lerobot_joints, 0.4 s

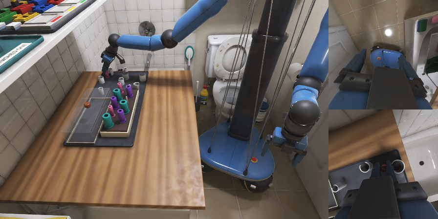R joints 74 41 52 0 -63 0, 266 -885 67, 13 -48 -87, -96 -27 1, 19. L joints -9 15 98 0 -113 9, 510 150 55, 0 0 -100, 0 -100 0, 94. Torso joints 668. Camera 1078 -10 683, -66 -37 -66, -46 89 -4
{"right_j1.pos": 74.4, "right_j2.pos": 40.6, "right_j3.pos": 52.4, "right_j4.pos": -0.3, "right_j5.pos": -63.0, "right_j6.pos": 0.0, "right_grip.pos": 20, "left_j1.pos": -8.7, "left_j2.pos": 14.7, "left_j3.pos": 97.9, "left_j4.pos": 0.0, "left_j5.pos": -112.6, "left_j6.pos": 8.7, "left_grip.pos": 100, "t1.pos": 667.7}

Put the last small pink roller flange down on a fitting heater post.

{"right_j1.pos": 72.7, "right_j2.pos": 37.6, "right_j3.pos": 70.9, "right_j4.pos": 0.1, "right_j5.pos": -78.4, "right_j6.pos": -0.8, "right_grip.pos": 16, "left_j1.pos": -8.7, "left_j2.pos": 14.7, "left_j3.pos": 97.8, "left_j4.pos": 0.0, "left_j5.pos": -112.6, "left_j6.pos": 8.7, "left_grip.pos": 100, "t1.pos": 667.6}
